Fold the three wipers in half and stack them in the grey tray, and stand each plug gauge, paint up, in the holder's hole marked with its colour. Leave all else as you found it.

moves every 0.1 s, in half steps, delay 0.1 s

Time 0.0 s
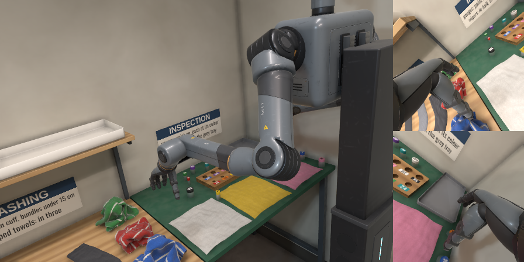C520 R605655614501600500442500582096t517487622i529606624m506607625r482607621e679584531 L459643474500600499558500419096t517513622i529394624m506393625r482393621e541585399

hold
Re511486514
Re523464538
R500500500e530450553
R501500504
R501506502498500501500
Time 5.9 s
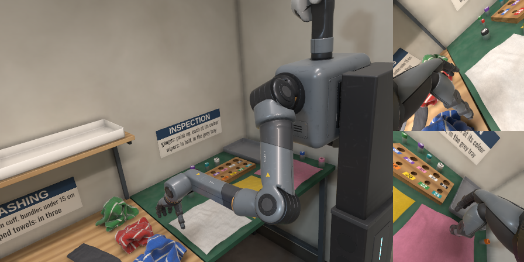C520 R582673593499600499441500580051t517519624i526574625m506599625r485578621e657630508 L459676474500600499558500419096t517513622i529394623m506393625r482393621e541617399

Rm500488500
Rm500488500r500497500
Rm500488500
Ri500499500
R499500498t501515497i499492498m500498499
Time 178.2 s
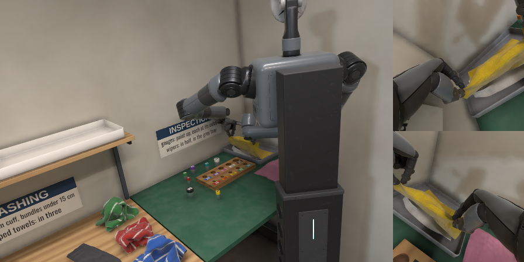C520 R567667622495597524568486572000t515533624i523546624m506545563r486543556e631625549 L536667660502598520422514438000t517467623i524452624m506455563r486457557e481592561

hold
L504500502
R503500500 L508500504
R507502502 L513502508
R511504504 L518502511
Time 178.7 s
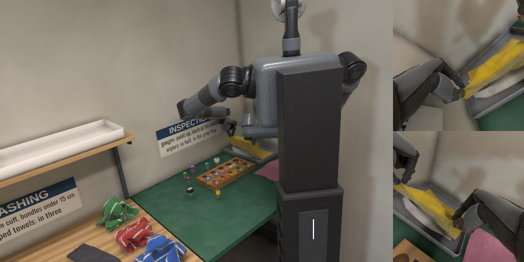C520 R567668622495597524568486572000t515533624i523546624m506545563r486543556e631625549 L536667661502598520422514438000t517467623i524452624m506455563r486457557e482592562

R515506506502500499500 L524504515500498497500e516504515
R516508508 L526508515e520504517
R519510508502498499500 L529510516502500499500
R521512512503498498500e520500507 L528510517503500498500
R524514512503500498500 L528514517
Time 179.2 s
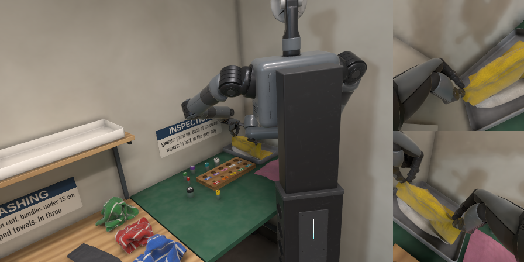C520 R572670624496597525568484572000t515533624i523546624m506545563r486543556e634625549 L543669665503598520423515438000t517467623i524452624m506455563r486457557e487593566

R524514512503500498500 L528514517503500498500
R525518514 L528516517503500498500
R525520514502500499500 L526518515
R524520512 L525520514502500499500
R522520513 L524522515
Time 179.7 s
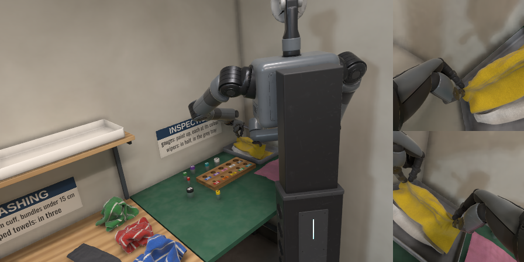C520 R578674627497596527567482572000t515533624i523546624m506545563r486543556e639625550 L551674669505597522423518438000t517467623i524452624m506455563r486457557e494597570

R520522513 L522524513
R520524513 L522524513
R520526510498500501500 L520526513498500501500
R519528508 L518528511498500504500
R517530510498500501500 L517528510
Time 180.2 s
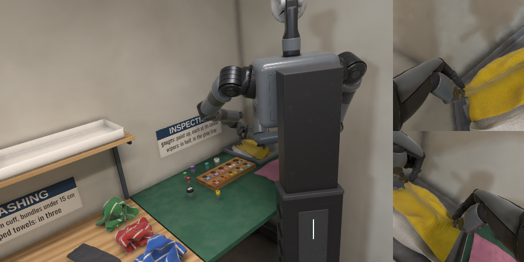C520 R584681631497596527568482572000t515533624i523546624m506545563r486543556e641625550 L556681673505598521423518438000t517467623i524452624m506455563r486457557e504599574

R514530509497500502500 L514528509500500503500
R510526507498500504500 L509526508497500502500
R505522504498500504500e504498505 L506520505497500502500
R504516502 L504514502498500504500
R501508502498500501500 L503510500
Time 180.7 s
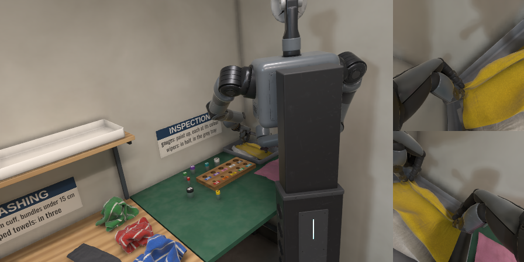C520 R587688633495597525568486572000t515533624i523546624m506545563r486543556e642625550 L560688674503598519423514438000t517467623i524452624m506455563r486457557e516601577

R502504499
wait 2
R500500500
Ri499493497
Rt502506498i500499499m500499502r500499502 Lt500496499i500501499m500501503r500501502
R501500502t502499499i501510501m500498507r500499505 L501500502t500501500i501491501m500502507r500503506
Rt502494500i502518502m500500508r500498509 Lt500505501i501484501m500501507r500501507
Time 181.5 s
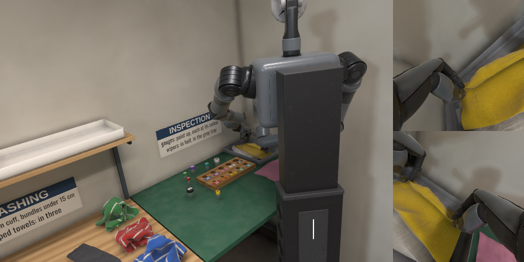C520 R587689633494597524568486572000t515534624i523547624m506545564r486542557e642625550 L560688674502598519423513438000t517467623i524452624m506455564r486457557e518601577

Rt501492500i501518501m500500509r500499508 L501500502t500506501i502484501m500500506r500502507
Rt500494501i501511501 L500500500m500499506r500501505
Rt500498500 Li500496500r500501503
Rr500500501
hold
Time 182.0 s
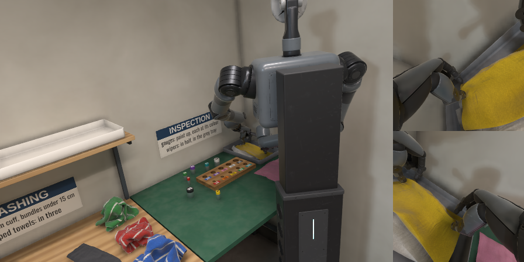C520 R587689633494597524568486572011t517527624i525565625m506544575r487541566e642625550 L560689675502598519423513438010t517472624i525435625m506456574r487460566e518601578

L501500502
R503500500 L502500503
R505502504 L505500504
R505502504
R502502503 L505500504
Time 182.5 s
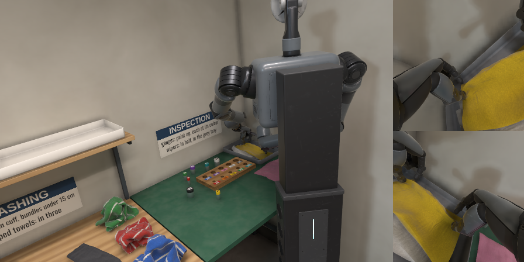C520 R588689633494597524568486572011t517528623i525565625m506544575r487541567e643625550 L560689675502598519423513438011t517472624i525435625m506456575r487460566e520600578

R502500503
L504502502
R501500502
L500500500
hold
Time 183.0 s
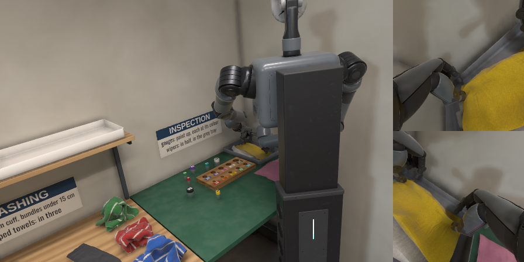C520 R588690634494597524568486572011t517528623i525565625m506544575r487541567e643625551 L561689676502598519423513438011t517472624i525435625m506456575r487460566e522600579

hold
hold
R502494499 L500494500502500499500
R500488497 L500488500
R498480497 L498480497
R496472495 L495472494499502498500
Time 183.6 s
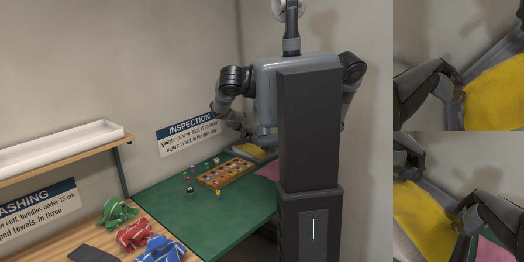C520 R588688634494597524568486572011t517528623i525565625m506544575r487541567e643625550 L561687676502598520423514438011t517472624i525435625m506456575r487460566e520600578

R492464493 L488466491
R488460491 L484460489e442484493
R483460490498500501500 L481460484498500501500
R480462487497500502500 L477462482497500502500
R478466484495500504500 L474468479495500504500
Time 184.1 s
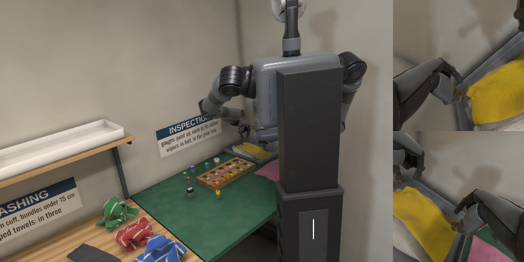C520 R585678632493597523568487572011t517528623i525565625m506544575r487541567e644625550 L557677673502598519422513439011t517472624i525435625m506456575r487460566e506597576

R478472484495500504500e494500502 L472472479496500505500
R479478486495500504500e494498505 L472478483496500505500
R482482489497500502500 L476482485
R487490492497500502500 L484488489497500502500
R492494496 L490494493
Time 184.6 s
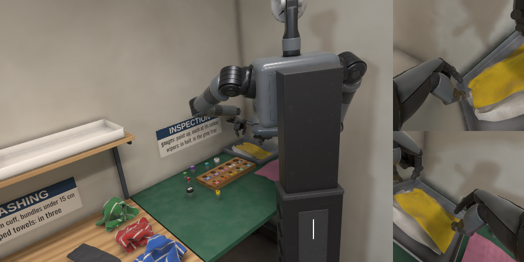C520 R579672628490598520569492572011t517528623i525565625m506544575r487541567e642625550 L550671668498599516422509438011t517472624i525435625m506456575r487460566e496594573

R496496498 L496496498
hold
R500500500 L500500500
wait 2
R502502499498498501500
R502504496494494499500
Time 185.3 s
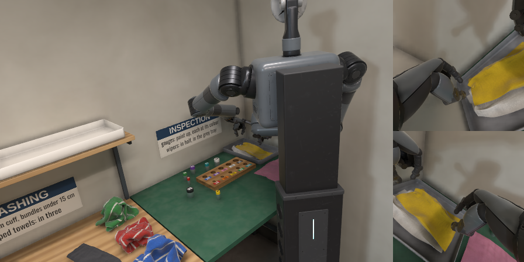C520 R579671627490598519569493572011t517528623i525565625m506544575r487541567e641625550 L549671668498599515422508438011t517472624i525435625m506456575r487460566e494593572

R504510492489488498500e506504491
R505514486484480499500e510508483
R508516481479474498500e514508479
R510516480477466500500e518508477
R513518478477460500500e518510471
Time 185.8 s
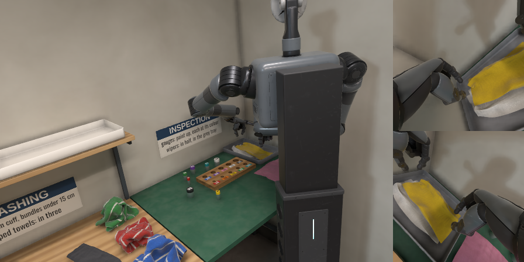C520 R580674624489599506558502582011t517528623i525565625m506544575r487541567e643627547 L549671668498599515422508438011t517472624i525435625m506456575r487460566e494593572

R516516475478454501500e520510467
R518512474480450503500e523510465
R522506476485446504500e525510464
R524502479491444504500e524508459
R528498481496444505500e523506458
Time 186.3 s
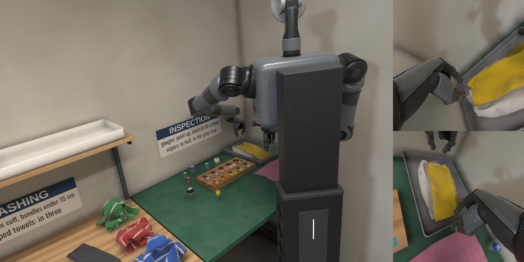C520 R584678617490598482518519597011t517528623i525565625m506544575r487541567e649629538 L549671668498599515422508438011t517472624i525435625m506456575r487460566e494593572

R534496485502444506500e524506459
R534492489508446504500e524504459
R535488493512450503500e521502462
R536486495517454502500e519500463
R535486496518460501500e518500464
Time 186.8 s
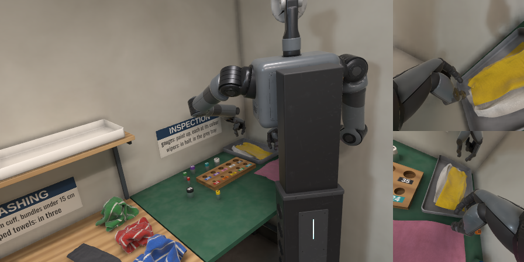C520 R593676613496598482468516593011t517528623i525565625m506544575r487541567e656630527 L549671668498599515422508438011t517472624i525435625m506456575r487460566e494593572

R532486499517466500500e514498469
R528488501516472498500e512498476
R524490502514478499500e510498480
R516492501512484499500e506500485
R508494501507492500500e504500492
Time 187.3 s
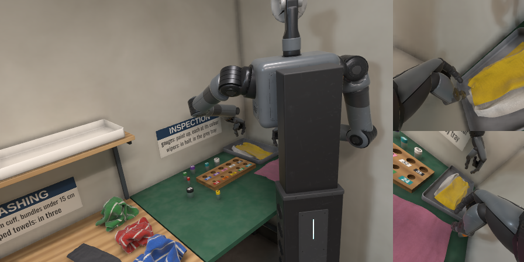C520 R601673614499600497441502581011t517528623i525565625m506544575r487541567e660630519 L549671668498599515422508438011t517472624i525435625m506456575r487460566e494593572

R504498499502496499500
hold
R500500500500500500500
hold
Rt500499500i500501499 Lt500502500i500498500
Rt500497500i500502499 L498500494500498500500t500503500
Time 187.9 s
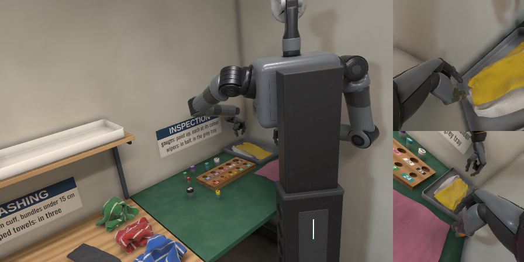C520 R602672614500600500438500578011t517528623i525565625m506544575r487541567e661630518 L549671668498599515422508438011t517472624i525435625m506456575r487460566e494593572

Ri500502500 L496500488500494500500
L494500479498488501500i500499500
L493500470497482500500
R500502500 L490500460497476500500
R500504500 L487500450497472500500
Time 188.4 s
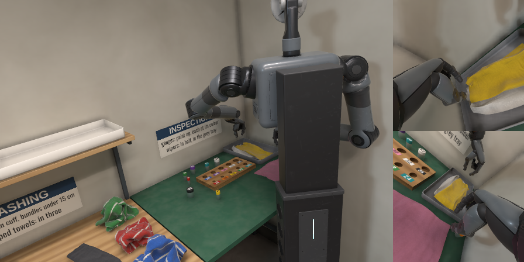C520 R602672614500600500438500578015t517525623i525568625m506544575r487541567e661630518 L548671664496599514427507432014t517475624i525433625m506456575r487460566e490595568

R499504498 L489500446498470497500
R499506498 L491500444498470497500
R500506500 L493500445497470500500
R500506500 L495500444497470500500
R500506500 L498500444496468498500
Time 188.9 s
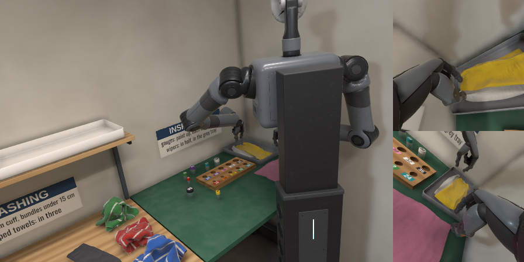C520 R602674614500600500438500578015t517525623i525568625m506544575r487541567e660630518 L545671649494599510449506414014t517475624i525432625m506456575r487460566e484604553

R500506500 L498500444496468498500e497524452
R500506500 L499500443497470500500
R500506500 L501502444497470500500
R502508499 L503502445497468500500
R502508499 L505500444499468498500
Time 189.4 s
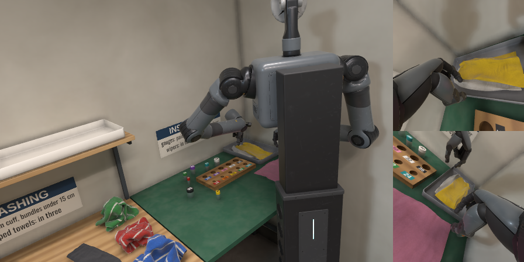C520 R602675614500600500438500578015t517525623i525568625m506544575r487541567e660630518 L545671634494600506476504403014t517475624i525432625m506456575r487460566e484611539

R500508500 L505500441499470498500
R500506500 L507504440498470497500
R500506500 L509508438498470497500e515520456
R502508499 L509508438498470497500e516518458
R502510499 L510510437498470497500e521520454
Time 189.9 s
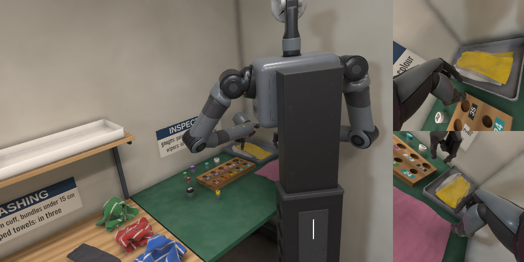C520 R602677614500600500438500578015t517525623i525568625m506544575r487541567e660630518 L546671618495600503505503400014t517475624i525432625m506456575r487460566e488618526

R500510500 L512512436498468497500e524520452
R500510500 L516512435498468497500
R500510500 L519514436499470496500
R500514500 L523518438499470496500
R500516500 L526522438499470498500
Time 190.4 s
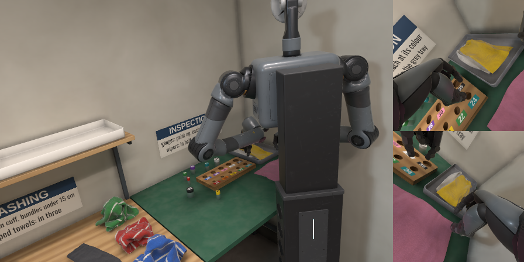C520 R602680614500600500438500578015t517525623i525568625m506544575r487541567e660630518 L550674600499600501533501406014t517475624i525432625m506456575r487460566e494623513

R500520500 L530528440499470498500
R502524499 L535536443500470500500e546516471
R502524499 L532544453500476500500e541514481
R500524500 L526546465500482500500e533510487
R498518501 L516536475498488501500
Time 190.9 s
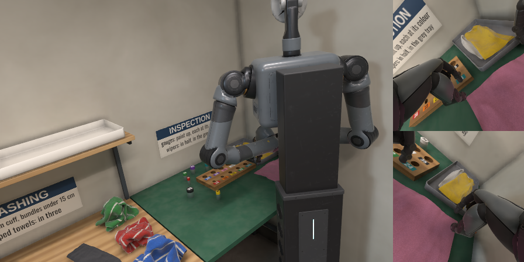C520 R603686613500600500438500578015t517525623i525568625m506544575r487541567e659630517 L558683585500600501557501418014t517475624i525432625m506456575r487460566e506627504

R498512501 L509524486498492501500
R500506500 L507514492
hold
hold
hold
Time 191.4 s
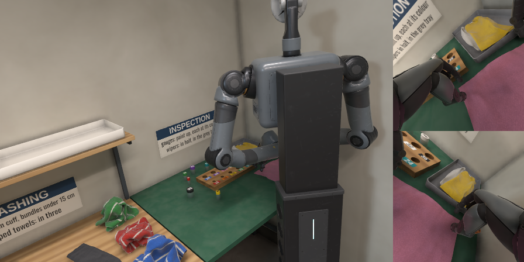C520 R603689614500600500438500578015t517525623i525568625m506544575r487541567e659630518 L561689581499600500562501422014t517475624i525432625m506456575r487460566e510628502

R501506502 L501504502500500497500
R504512502 L504510505
R504516502 L505516506
R504516502 L508516507
R501512502 L505512504
R500508500 L503508500
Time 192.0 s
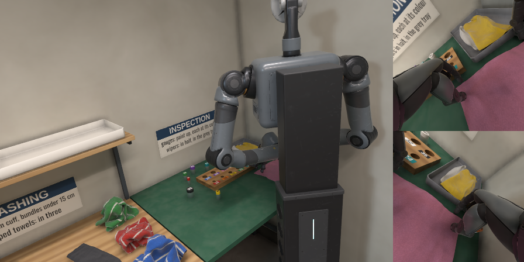C520 R603692614500600500438500578015t517525623i525568625m506544575r487541567e659630518 L562692582500600500562500422014t517475624i525432625m506456575r487460566e511629503

hold
hold
hold
R500502500
L497504500
R500504500
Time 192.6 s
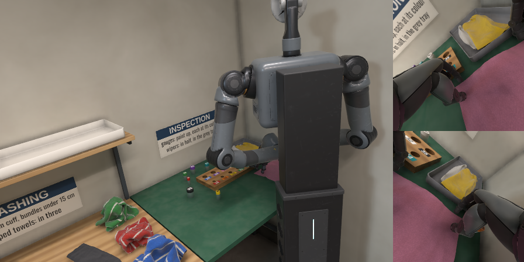C520 R603693614500600500438500578015t517525623i525568625m506544575r487541567e659630518 L562693582501600500562500422014t517475624i525432625m506456575r487460566e511629504

R500504500 L500504500
R500504500 L500504500
R500504500 L500504500
L500506500
hold
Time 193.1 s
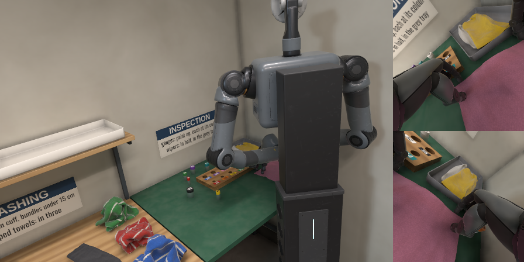C520 R603693614500600500438500578015t517525623i525568625m506544575r487541567e658630518 L562694582501600500562500422014t517475624i525432625m506456575r487460566e511629504

L500504500
R500504500
Rt500501501
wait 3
R500506500499500498500
L500504500497500500500
Rt501501499 Lt501501500
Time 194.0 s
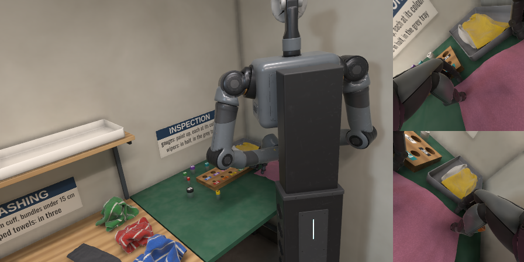C520 R603693614501600500438501578015t517525624i525568625m506544575r487541567e658630519 L562694582501600500562500422014t516475623i525432625m506456575r487460566e511629504

L500506500500500500500
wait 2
L500504500t501500501
hold
Lt501496499i500504499m500500499r500500499
Lt501491498i499508498m500500497r500500497
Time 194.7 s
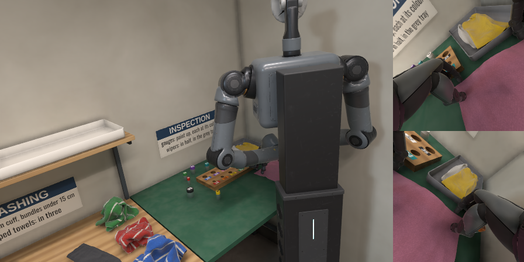C520 R603694614501600500438501578015t517525623i525567625m506544575r487541567e658630519 L562694582501600500562499422014t517475624i525433625m506456575r487460566e511629504

Rt500505500i499494500 Lt501492498
R500504500 Lm500500497r500500497
Rt500505500i499493499 Lt501494499m500500497r500500497
Rt500504500i499492499 L498504501i500501500m500500497r500500497
Rt500504500 Lm500500497r500500497
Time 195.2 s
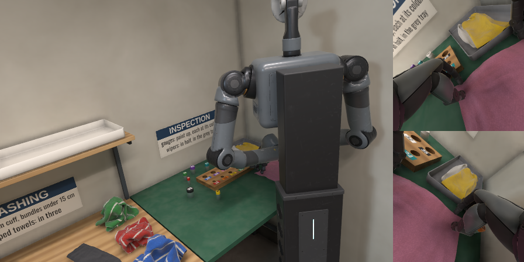C520 R603693614501600500438501578009t517528624i525564625m506544575r487541567e658630519 L562694582501600499562499422006t517471623i525440623m506456571r487460563e511629504

Rt500504500i500495500 Lt501494499i500501500m500500497r500500497
R500506500t500505500i500495500 Li500502500m500500497
Rt500506500i500495500 Lm500500497r500499498
Rt500502500i499495500 L498506504t500494499m500500497
Ri499494499 Li500502500m500500497r500499499
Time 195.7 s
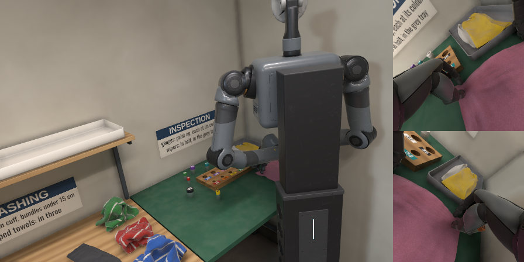C520 R603693614501600499438501578003t517531624i524555625m506544575r487541567e658630519 L563694582501600500562499422004t517469623i525442623m506456566r487460558e511629504

Rt500501499i499494499 Lm500499498r500499499
R501506502i499494498 Lt501494499r500499499
Rt501508498i500496498 Lt501493499i500502500r500499499
Rt501512497i500493497m500500497r500500498 Lr500499499
Rt501512497i500493497r500500497 Lt501492498
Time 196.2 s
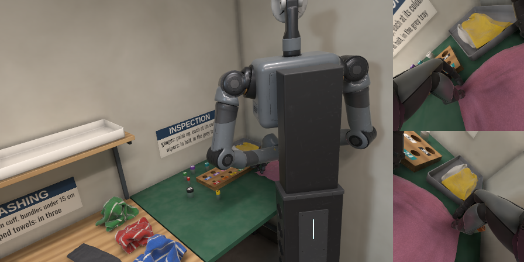C520 R603693614501600500438501578000t517531624i524550625m506544575r487541567e658630519 L563694582501600499562499422003t516469623i524444623m506455563r487458557e512629504

Rm500500497 Lt501492498i500502499
Rm500500497r500500497 L497506502t501492498
Rm500500497r500500497
Rm500500497 L497504502i500501500
Rm500500497r500500497
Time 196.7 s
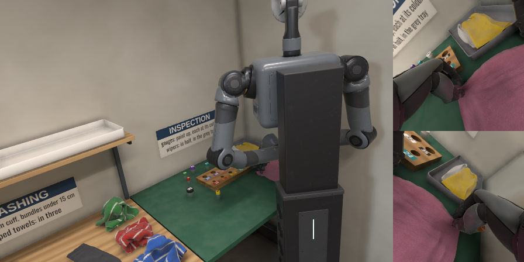C520 R603693614501600500438501578000t517534623i524550624m506544570r487541562e658630519 L563694582501600500562499422000t516466623i524446622m506455563r486457556e512629504

Rm500500497
Rm500500497r500501497
Rm500500497 Li500501500
Rr500501498
Rm500501498r500501498 Lt501496499
